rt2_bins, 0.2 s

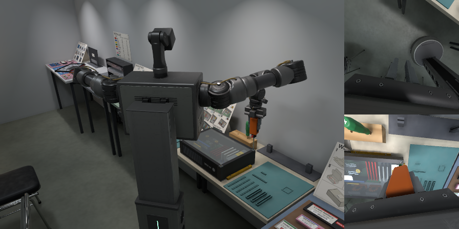R 416 -417 261, 0 0 -100, -39 -92 0, 42. L 369 366 232, 0 0 -100, -44 -90 0, 20. Base. Camera -1128 -417 1054, 87 28 -42, 27 -96 -7

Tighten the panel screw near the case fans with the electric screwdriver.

0 128 128 130 128 128 128 181 128 128 128 128 128 128 210 128 128 128
